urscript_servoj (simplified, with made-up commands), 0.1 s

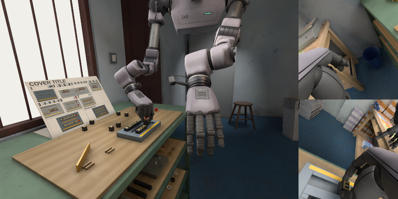R joints -1 9 92 43 -75 -67, 408 -235 68, -1 0 -100, 45 89 -1, 6, tips 14 31 124, 22 61 125, 5 45 63, -12 42 56, -28 40 51. L joints 35 -18 41 152 42 -159, 621 -38 104, 0 0 -100, -100 0 0, 96, tips 15 12 123, 26 -105 124, 5 -106 125, -16 -106 122, -40 -102 103. Torso joints 678. Base. Camera 990 -59 292, -95 -25 -21, -24 97 -5
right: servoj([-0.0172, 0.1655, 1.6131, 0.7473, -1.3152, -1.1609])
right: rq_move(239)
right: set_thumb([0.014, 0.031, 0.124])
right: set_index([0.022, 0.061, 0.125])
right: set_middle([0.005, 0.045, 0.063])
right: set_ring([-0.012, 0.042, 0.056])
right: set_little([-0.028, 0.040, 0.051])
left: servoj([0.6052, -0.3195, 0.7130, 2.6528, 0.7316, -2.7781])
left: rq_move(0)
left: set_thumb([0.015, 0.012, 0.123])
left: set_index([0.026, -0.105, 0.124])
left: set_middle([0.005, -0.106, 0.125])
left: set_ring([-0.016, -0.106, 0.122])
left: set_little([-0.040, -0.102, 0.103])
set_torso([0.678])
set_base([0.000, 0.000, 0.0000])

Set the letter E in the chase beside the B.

right: servoj([-0.0170, 0.1615, 1.5936, 0.7449, -1.2966, -1.1669])
right: rq_move(255)
right: set_thumb([0.017, 0.042, 0.121])
right: set_index([0.021, 0.051, 0.121])
right: set_little([-0.027, 0.040, 0.051])
left: servoj([0.6045, -0.3195, 0.7139, 2.6528, 0.7318, -2.7785])
